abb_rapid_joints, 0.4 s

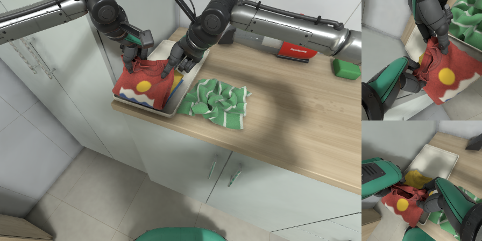R joints 92 32 -84 96 75 -61 90, 538 44 980, -22 59 -77, 92 -12 -36, 5, tips 16 37 124, 24 57 125, 6 57 125, -10 43 56, -22 42 51. L joints 93 44 -82 100 63 -75 21, 567 144 975, 1 31 -95, -85 50 16, 4, tips 16 -39 123, 23 -58 124, 6 -58 125, -10 -43 56, -22 -42 51. Torso joints 248. Base. Head 0 46. Camera 131 0 1293, 60 0 -80, 0 -100 0
T_ROB_R: MoveAbsJ [91.5,31.9,-84.4,95.6,75.3,-61.3,90.5], vmax, fine, tool0;
T_ROB_R: g_MoveTo 4.7;
T_ROB_R: Set_thumb [15.7,37.3,124.2];
T_ROB_R: Set_index [23.6,57.4,125.4];
T_ROB_R: Set_middle [5.8,56.6,124.9];
T_ROB_R: Set_ring [-10.0,43.2,55.8];
T_ROB_R: Set_little [-21.8,41.6,51.1];
T_ROB_L: MoveAbsJ [92.7,43.5,-82.5,99.8,63.1,-75.3,21.5], vmax, fine, tool0;
T_ROB_L: g_MoveTo 3.9;
T_ROB_L: Set_thumb [16.0,-39.0,122.8];
T_ROB_L: Set_index [23.2,-58.3,124.5];
T_ROB_L: Set_middle [6.5,-57.5,125.2];
T_ROB_L: Set_ring [-10.5,-42.5,55.9];
T_ROB_L: Set_little [-22.0,-42.0,51.0];
Set_torso [248.3];
Set_base [0.0,0.0,0.0];
Set_head [0.1,45.9];

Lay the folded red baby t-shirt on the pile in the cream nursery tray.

T_ROB_R: MoveAbsJ [91.5,30.5,-85.5,90.1,79.0,-60.0,85.5], vmax, fine, tool0;
T_ROB_R: g_MoveTo 0.0;
T_ROB_R: Set_thumb [15.8,46.6,121.2];
T_ROB_R: Set_index [22.7,52.5,123.0];
T_ROB_R: Set_middle [5.5,51.8,122.9];
T_ROB_R: Set_ring [-10.2,43.5,55.6];
T_ROB_R: Set_little [-21.4,41.5,51.1];
T_ROB_L: MoveAbsJ [93.7,39.7,-84.8,94.2,64.0,-75.0,20.3], vmax, fine, tool0;
T_ROB_L: g_MoveTo 0.0;
T_ROB_L: Set_thumb [17.4,-54.4,116.6];
T_ROB_L: Set_index [21.9,-51.5,122.4];
T_ROB_L: Set_middle [5.8,-48.4,121.0];
T_ROB_L: Set_ring [-10.7,-42.4,55.8];
T_ROB_L: Set_little [-21.6,-41.7,51.2];
Set_torso [246.5];
